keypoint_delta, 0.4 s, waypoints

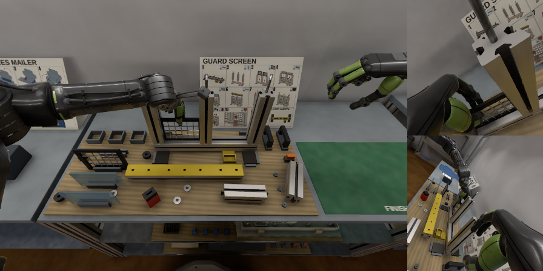R 339 281 363, -32 94 12, -88 -34 32, 46, tips 15 16 124, 23 77 125, 6 77 125, -10 40 66, -21 39 59. L -82 449 469, 5 100 3, 6 3 -100, 12, tips 15 -31 124, 24 -57 126, 7 -59 125, -10 -43 56, -22 -42 51. Base. Head 0 49. Camera 625, 0 75 66, 100 0 0

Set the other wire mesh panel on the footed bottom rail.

R500500500504501498496498501t500500500i500499500m500500500r500500500l500500500 L500491500501500492500500508t500502500i500492499m500495500r500502504l501503506 B500500500
